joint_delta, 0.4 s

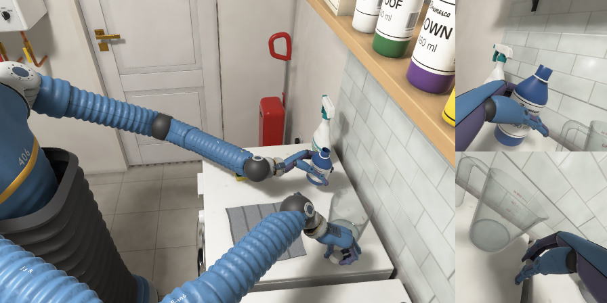R joints 81 35 -92 79 -140 61 -106, 953 -217 48, 14 -1 -99, 96 -24 14, 27, tips 15 20 146, 23 59 143, 7 65 143, -10 57 138. L joints 53 20 -59 81 -26 -57 140, 995 35 119, 83 -44 -36, -54 -78 -30, 37, tips 14 -14 146, 22 -67 140, 6 -66 142, -11 -74 138. Torso joints 415. Camera 628 -722 899, 4 76 -65, 100 -8 -3

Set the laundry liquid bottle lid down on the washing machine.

R493469500490521601569485t501526499i497485494m499484492r500499499 L447472534502472478598485t503467498i499515496m500510495r500506498 T501
